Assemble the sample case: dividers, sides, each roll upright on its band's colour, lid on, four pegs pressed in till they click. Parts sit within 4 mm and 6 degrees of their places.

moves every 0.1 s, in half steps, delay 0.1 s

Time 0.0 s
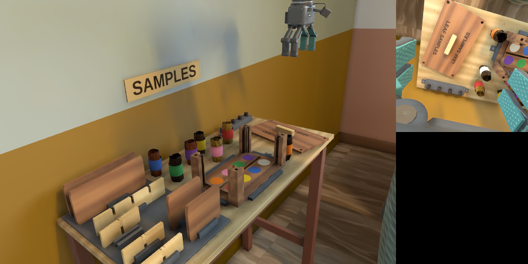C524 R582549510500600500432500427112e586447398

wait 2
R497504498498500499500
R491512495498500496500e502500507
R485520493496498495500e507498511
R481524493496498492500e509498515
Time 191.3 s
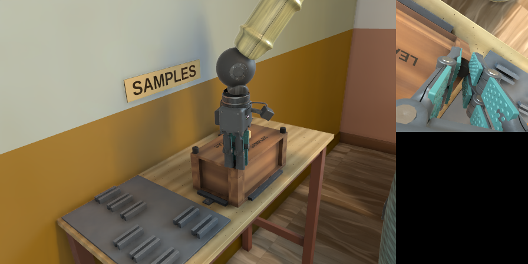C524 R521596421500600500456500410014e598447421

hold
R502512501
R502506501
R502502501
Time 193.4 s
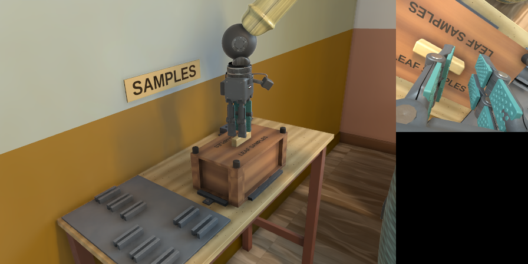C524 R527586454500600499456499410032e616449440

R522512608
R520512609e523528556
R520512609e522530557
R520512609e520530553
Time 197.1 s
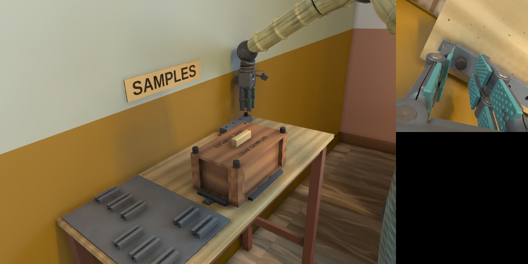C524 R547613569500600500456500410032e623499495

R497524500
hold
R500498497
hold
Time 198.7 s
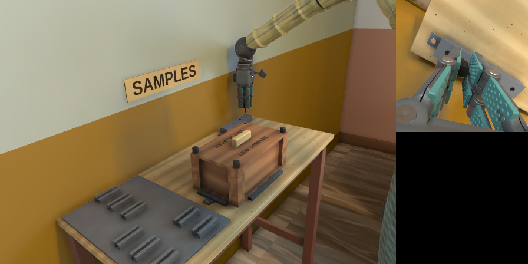C524 R544605558499600500456500410014e625488488

R478468397
R478470397e503448460
R477470399e501452460
R477470399e497454458
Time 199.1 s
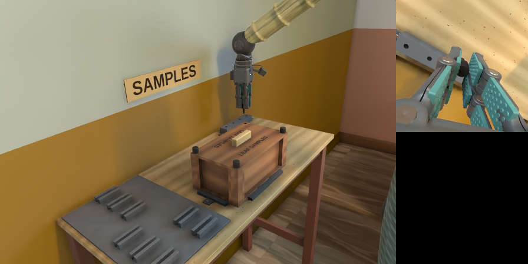C524 R540599539500600500456500410014e625479481

R477472399e496454456
R477472399e494456455
R479472400e493458454
R477472402e493462454
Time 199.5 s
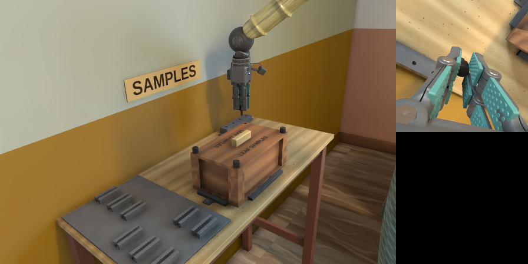C524 R535593518500600500456500410014e624469471

R479472406e491464455
R483478424e493472464
R488484447e496482476
R494492472e499494489
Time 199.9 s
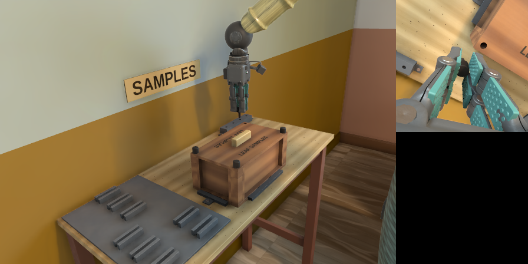C524 R531587497500600500456500410014e622460460

Re500498497
hold
hold
hold
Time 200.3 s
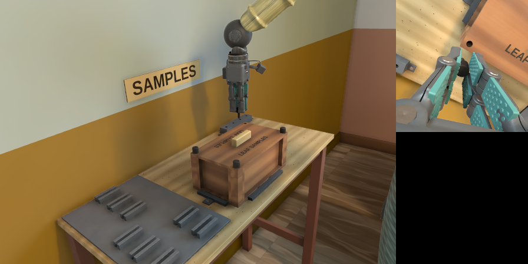C524 R530587495500600500456500410014e622460459

hold
hold
R499500502
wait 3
R511500489
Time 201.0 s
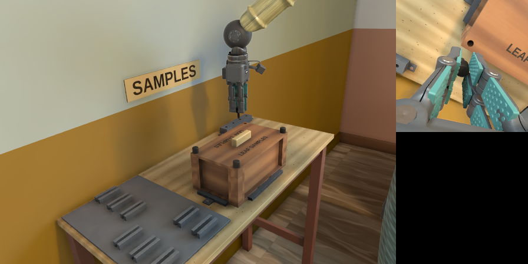C524 R530587495500600500456500410014e622460460

R522502482
R523506480
R519510482
R510514490
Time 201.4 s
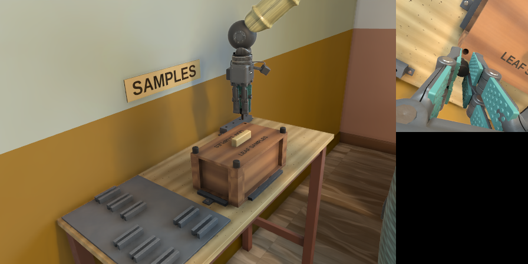C524 R534588492500600500456500410014e624458458

R504514498
R500514500
R500512500
R501508498
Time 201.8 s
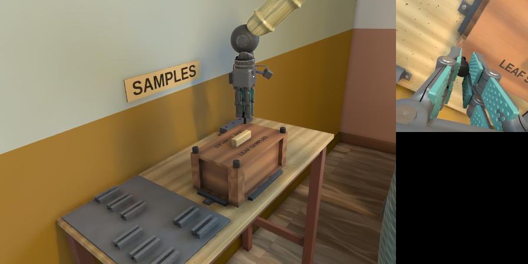C524 R535591492500600500456500410014e623459458

hold
hold
hold
R498508499
R498518499e493508509
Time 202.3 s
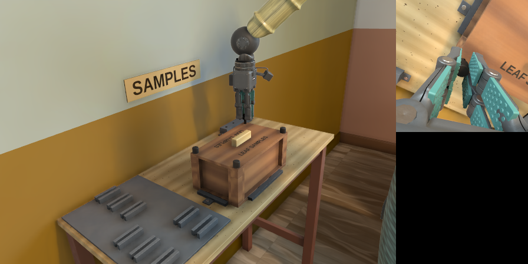C524 R535592491500600500456500410014e623459458

R500524500e490510510
R502530501e487512510
R500530500e485510509
R500534500501502498500e481512508
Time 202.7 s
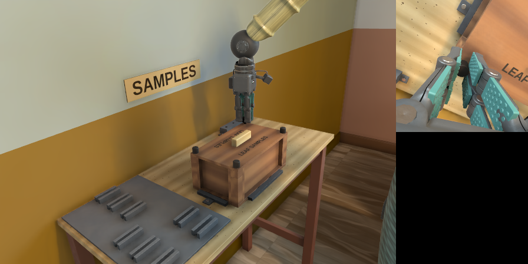C524 R535594491500600500456500410014e622460460

R500534500e484512508
R502524501498500499500e491508505
Re492506507
hold
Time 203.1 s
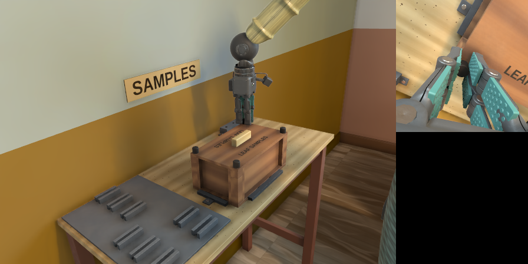C524 R535596491500600500455500411014e620460460

R500522500
hold
R500520500
R500512500
R500504500
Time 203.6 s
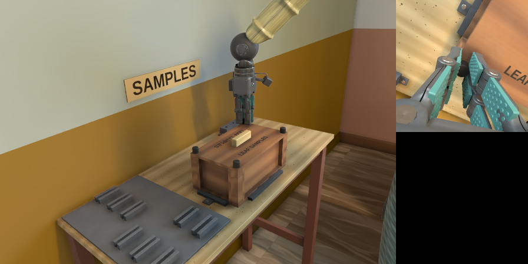C524 R535596491501600500455500410014e620460460

R500500500
R500498500
hold
hold
R500496500500500500536
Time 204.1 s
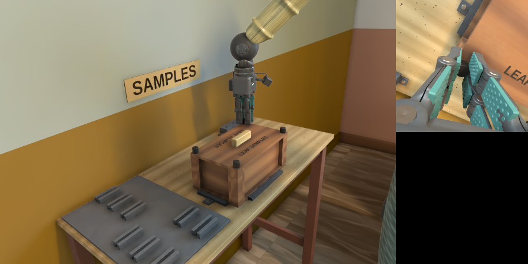C524 R535596491501600500456500410014e621460460

hold
hold
hold
hold
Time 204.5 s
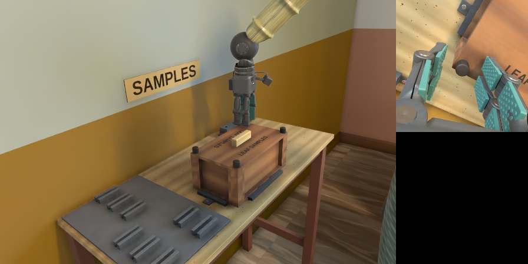C524 R535595491501600500456500410050e621460460

hold
R500492500
R500476500
R504456505
R513440515
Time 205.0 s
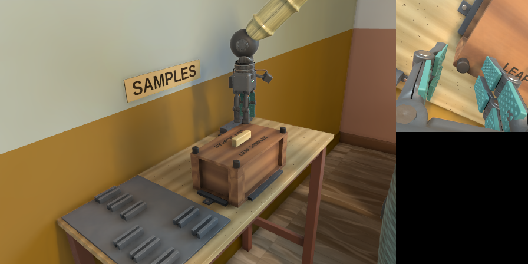C524 R535591492500600500456500410050e624458458

R523432526e551488494
R530432536e556492496
R530442536e548494497
R522458527e534496499
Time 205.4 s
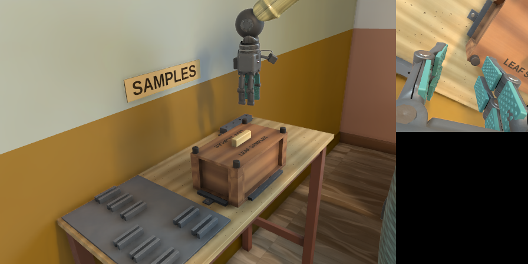C524 R541578498500600500456500410050e632456457

R512474517e518496499
R505490506e506498499
hold
hold
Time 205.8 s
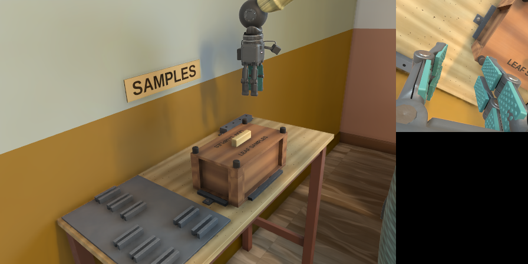C524 R543573501500600500456500410050e637456457

hold
hold
hold
hold
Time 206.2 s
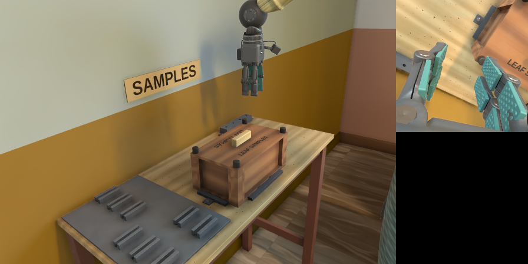C524 R543573501500600500456500410050e637456457

hold
hold
hold
hold
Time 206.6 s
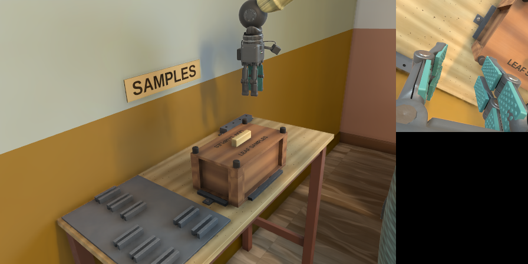C524 R543573501501600500456500410050e637456457

done
